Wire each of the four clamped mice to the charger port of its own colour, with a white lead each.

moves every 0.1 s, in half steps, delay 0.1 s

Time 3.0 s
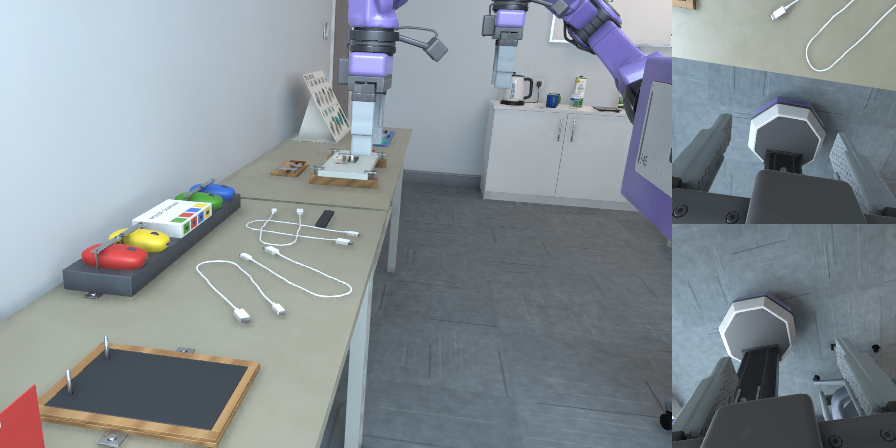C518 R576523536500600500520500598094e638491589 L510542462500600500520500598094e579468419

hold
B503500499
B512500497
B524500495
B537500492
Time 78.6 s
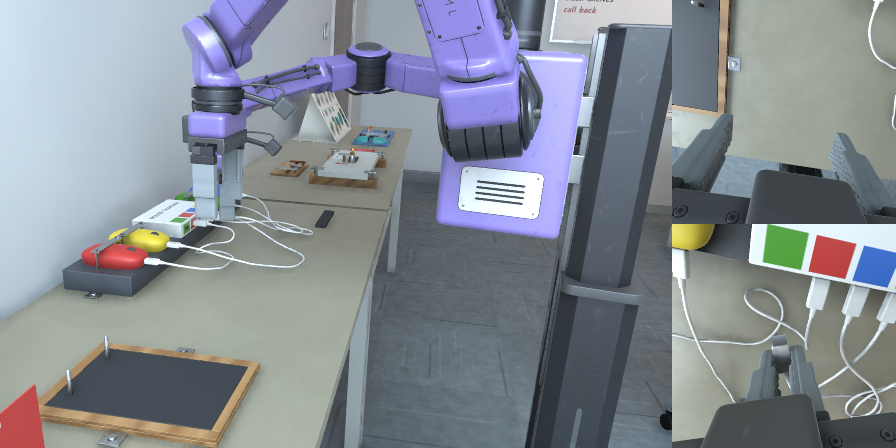C518 R445590522498600500494500600015e513519568 L459562449500600500517500599092e513465400

R469532492500538502500
R482530497500520502500
R486520501
R486512501
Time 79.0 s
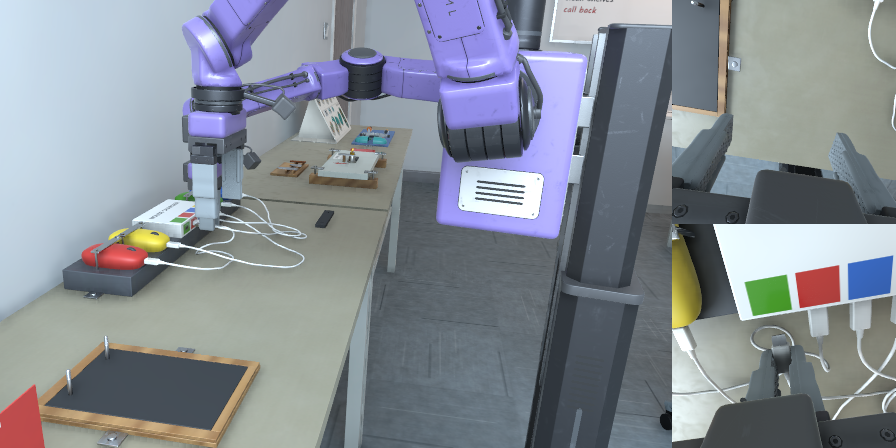C518 R440595520497600501517500599015e511522562 L459562449500600500517500599092e513465400

R486504503
R488502503
hold
R496500500
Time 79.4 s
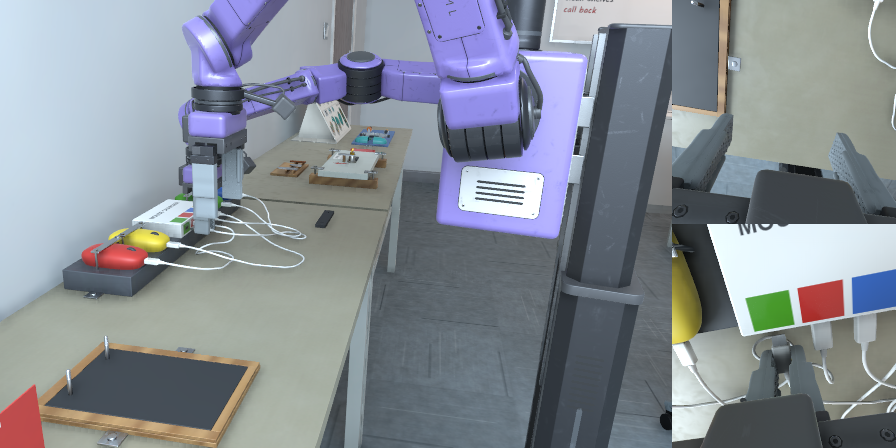C518 R437596521497600501517500599015e511523560 L459562449500600500517500599092e513465400

hold
hold
hold
R498500500
R494500500498500498500
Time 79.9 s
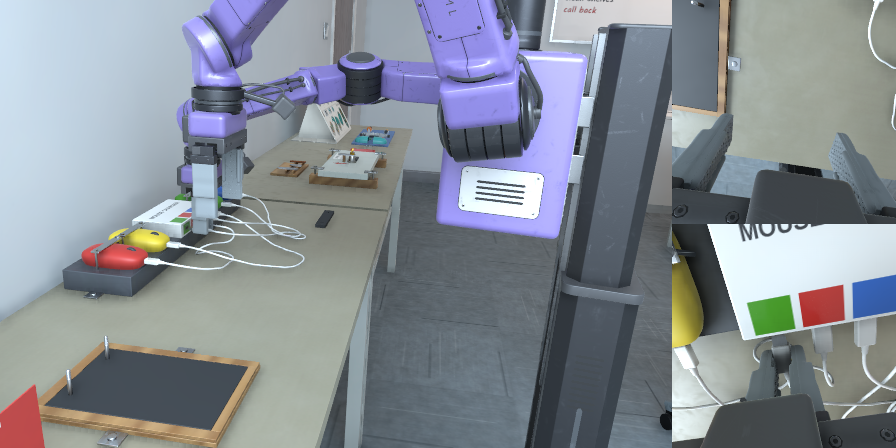C518 R437596521497600501517500599015e511524560 L459562449500600500517500599092e513465400

R490500503
R488500503
R484500503
R480500504
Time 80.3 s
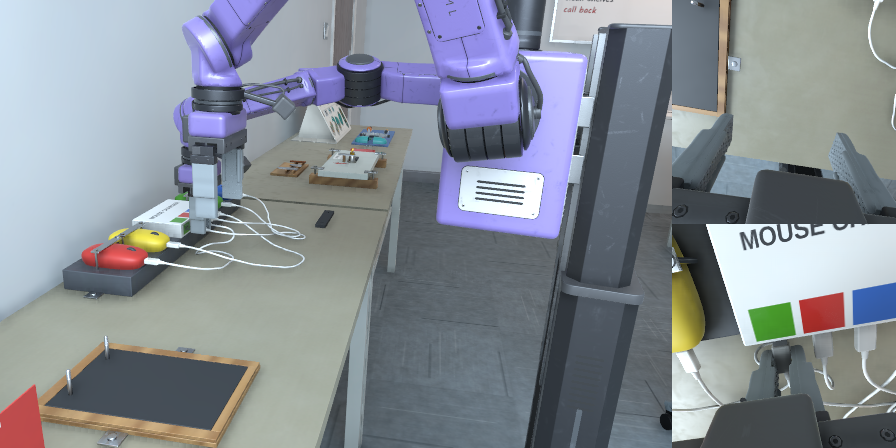C518 R435596521498600500517500599015e510525557 L459562449500600500517500599092e513465400

R474500504
R470500506
R472500506
hold
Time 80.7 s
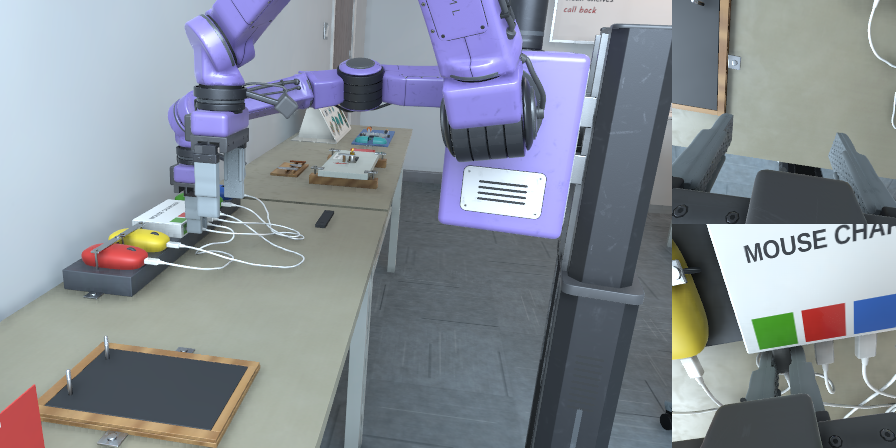C518 R433596521500600500517500599015e510527552 L460562449500600500517500599092e513465400

R488500503
R496500502
R500500502
R504500500
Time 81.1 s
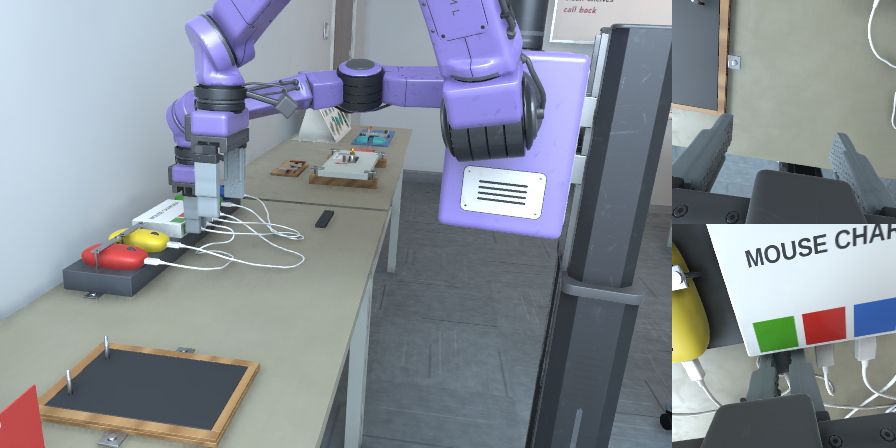C518 R433596521499600500517500599015e510526554 L459562449500600500517500599092e513465400

hold
hold
hold
R502500500500500500510
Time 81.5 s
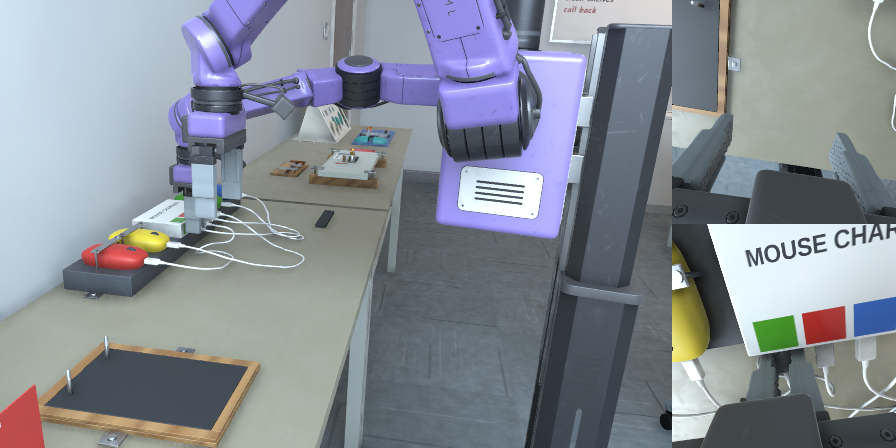C518 R433596521498600500517500599015e510525555 L459562449500600500517500599092e513465400

hold
hold
hold
hold
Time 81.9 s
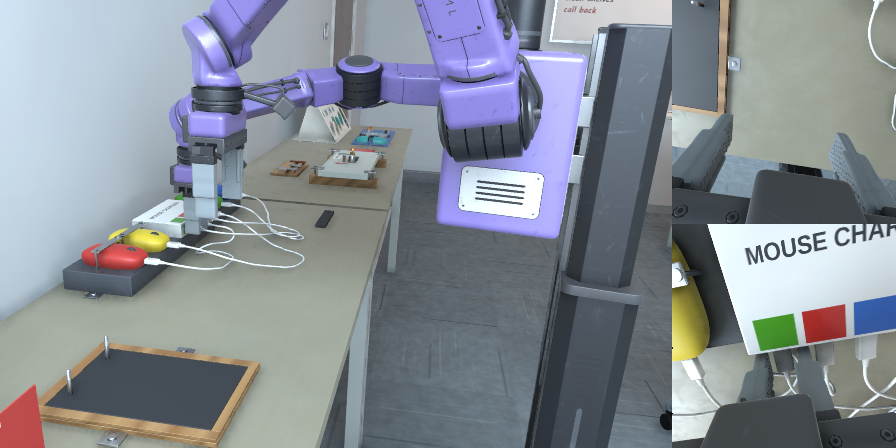C518 R434596521498600500517500599025e510525556 L459562449500600500517500599092e513465400

R502496500
R506488500
R512470499500500498500e501486514
R516450499e506476524
R524424502500500496500
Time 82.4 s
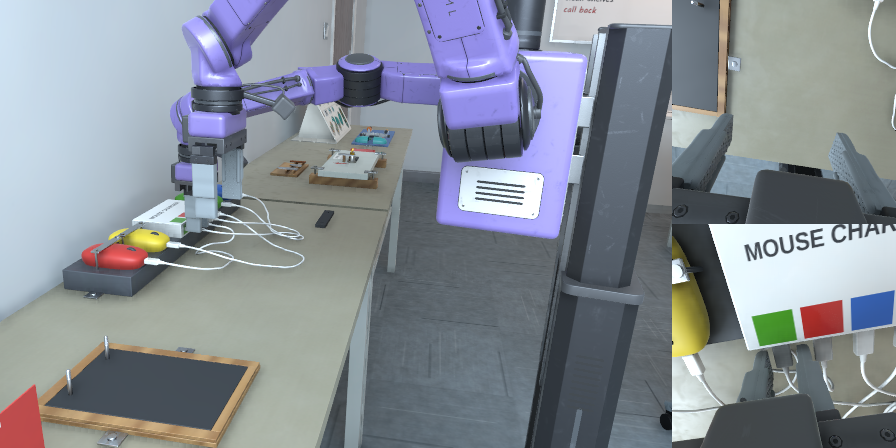C518 R435593521498600500517500599025e510523558 L459562449500600500517500599092e513465400

R533406512500500496506
R550392530
R568388551500500498529e545424593
R592398575e565428617
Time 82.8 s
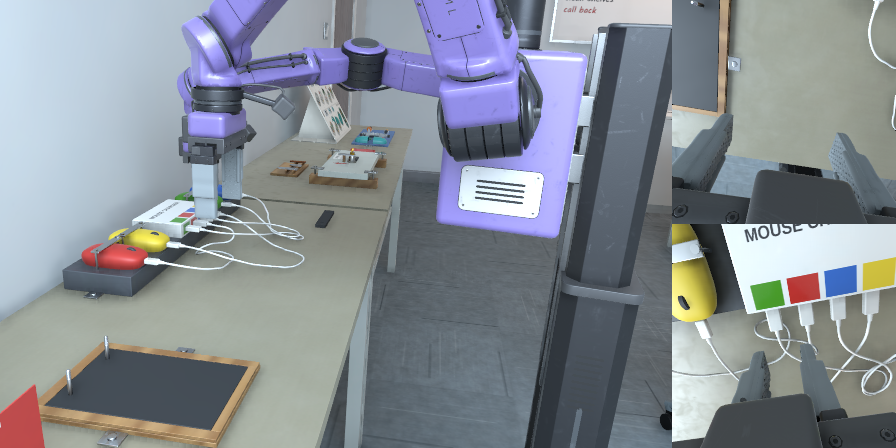C518 R441577524500600500517500599045e515511569 L459562448500600500517500599092e513465400

R607416592500500498529e582440626
R607442590e587456616
R594464579500500498510e579472592
R568482555e559488564
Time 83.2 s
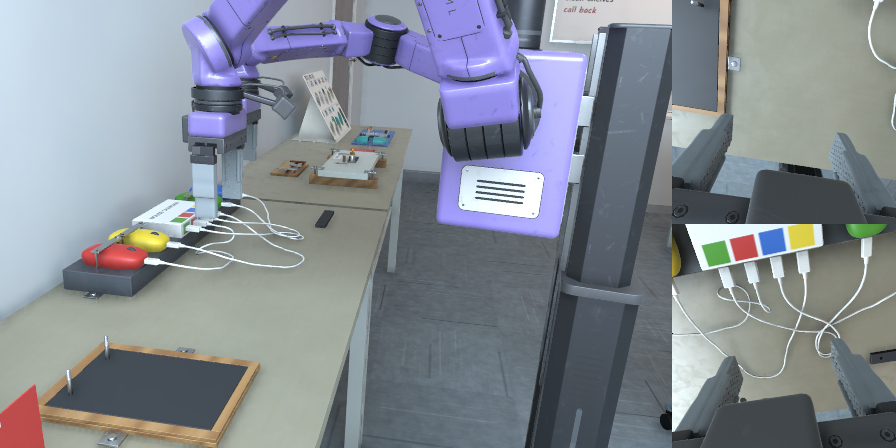C518 R458564539499600500517500599094e529503589 L459562449500600500517500599092e513465400

R543494535
R521500518
hold
hold
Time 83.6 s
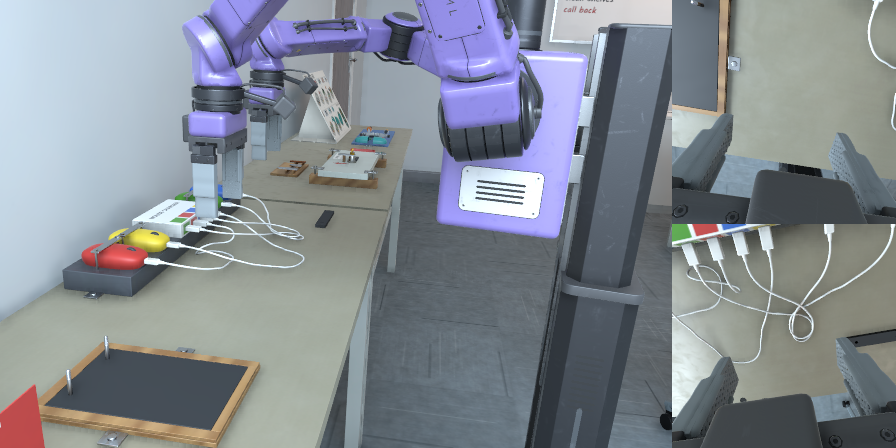C518 R465562545499600500517500599094e534502594 L459562449500600500517500599092e513465400

hold
hold
hold
hold
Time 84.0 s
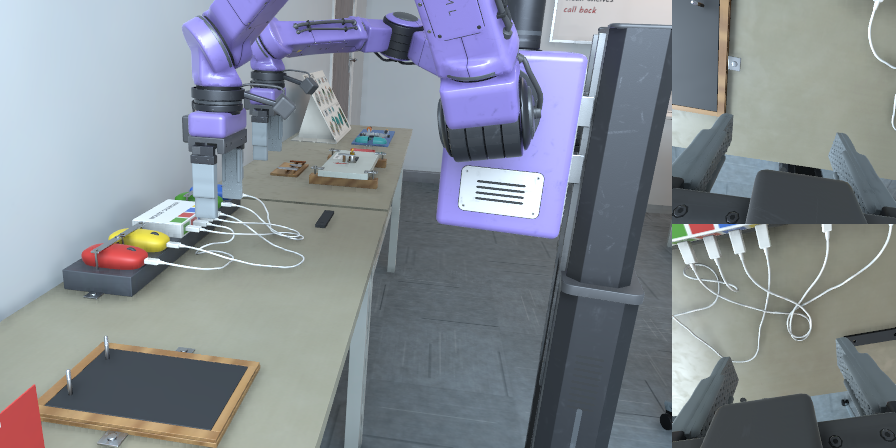C518 R465562545500600500517500599094e533502594 L459562449500600500517500599092e513465400

hold
hold
hold
hold
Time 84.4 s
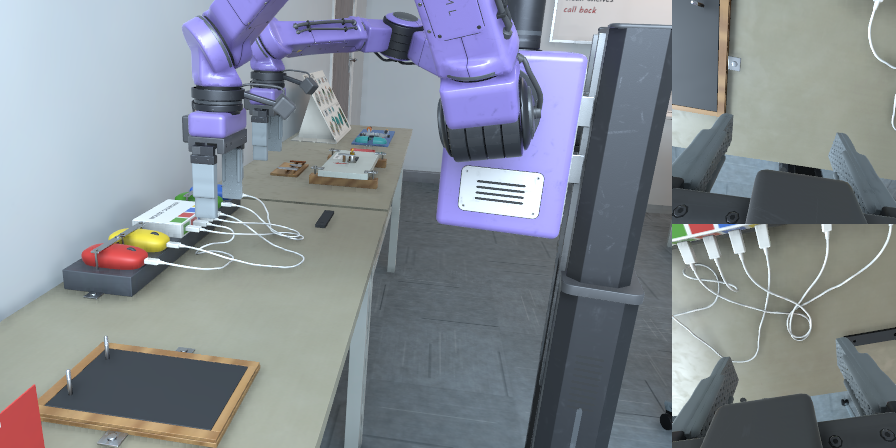C518 R465562545500600500517500599094e533502594 L459562449500600500517500599092e513465400

done
